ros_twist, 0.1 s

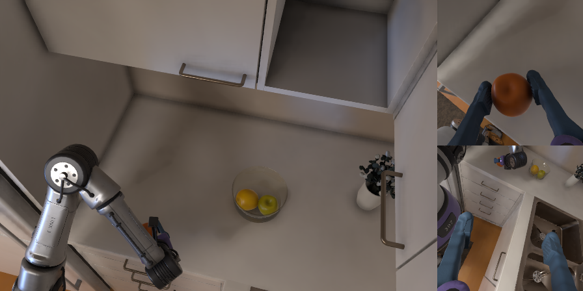R 380 -77 359, -4 81 -59, 98 13 12, 100. L 233 492 83, -52 60 -60, 76 65 0, 49. Camera 532 137 1136, -13 54 -83, 97 24 0

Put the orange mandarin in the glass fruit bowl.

right_twist: {linear: {x: 0.000, y: 0.000, z: 0.000}, angular: {x: 0.00, y: 0.00, z: 0.00}}
right_gripper: {position: 0.100}
left_twist: {linear: {x: 0.046, y: 0.032, z: 0.077}, angular: {x: 0.00, y: 0.00, z: 0.00}}
left_gripper: {position: 0.045}
